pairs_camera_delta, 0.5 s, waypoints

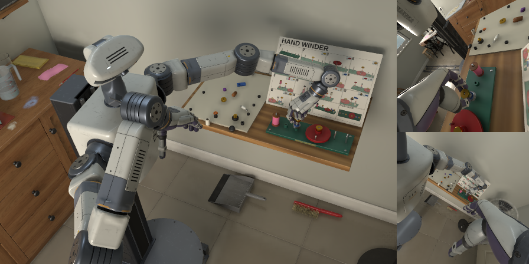R -60 20 1031, 8 71 70, 53 -63 57, 96, tips 15 -12 123, 21 106 124, 4 106 125, -13 107 122, -28 104 102. L 404 -55 1594, 9 71 70, 97 -24 11, 20, tips 14 -28 125, 24 -63 126, 6 -63 125, -10 -43 56, -22 -42 51. Base. Camera 1186, -9 -71 -70

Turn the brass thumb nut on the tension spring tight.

R: position x=-1 y=-1 z=+0 | L: position x=-1 y=-1 z=+1 rotation rx=+0.7 ry=+1.2 rz=+1.5 grip=+12 thumb thumb_x=+1 thumb_y=+4 thumb_z=+0 index index_x=+0 index_y=-7 index_z=-1 middle middle_x=+0 middle_y=-7 middle_z=+0 ring ring_x=+0 ring_y=+2 ring_z=+6 little little_x=+0 little_y=+2 little_z=+5 | base forward=+0 left=+0 turn_left=+0.0
